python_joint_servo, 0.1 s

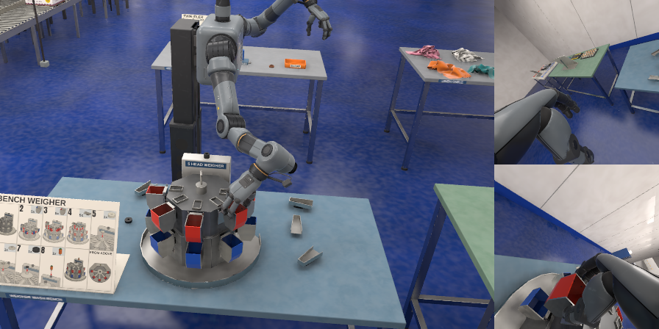R joints 11 36 49 63 -27 -105 67, 211 -750 992, -23 20 -95, -68 -74 1, 47, tips 16 14 124, 26 77 125, 6 77 125, -13 42 57. L joints 22 72 16 131 90 -94 17, 470 280 1312, 1 1 -100, -86 51 0, 69, tips 17 -4 124, 27 -89 125, 6 -89 125, -13 -40 67. Torso joints 792. Base. Camera 315 -1935 1865, -6 86 -51, 99 9 5
right.servo_j([0.194, 0.622, 0.847, 1.107, -0.470, -1.832, 1.168])
right.gripper.move(0.047)
right.move_thumb(0.016, 0.014, 0.124)
right.move_index(0.026, 0.077, 0.125)
right.move_middle(0.006, 0.077, 0.125)
right.move_ring(-0.013, 0.042, 0.057)
left.servo_j([0.380, 1.263, 0.287, 2.280, 1.571, -1.636, 0.295])
left.gripper.move(0.069)
left.move_thumb(0.017, -0.004, 0.124)
left.move_index(0.027, -0.089, 0.125)
left.move_middle(0.006, -0.089, 0.125)
left.move_ring(-0.013, -0.040, 0.067)
torso.move(0.792)
base.move(0.000, 0.000, 0.000)

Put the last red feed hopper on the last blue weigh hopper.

right.servo_j([0.166, 0.589, 0.864, 1.161, -0.469, -1.832, 1.163])
right.gripper.move(0.032)
right.move_thumb(0.018, 0.035, 0.120)
right.move_index(0.025, 0.066, 0.124)
right.move_middle(0.006, 0.066, 0.123)
right.move_ring(-0.013, 0.041, 0.057)
left.servo_j([0.376, 1.262, 0.292, 2.281, 1.571, -1.637, 0.294])
left.move_index(0.028, -0.089, 0.125)
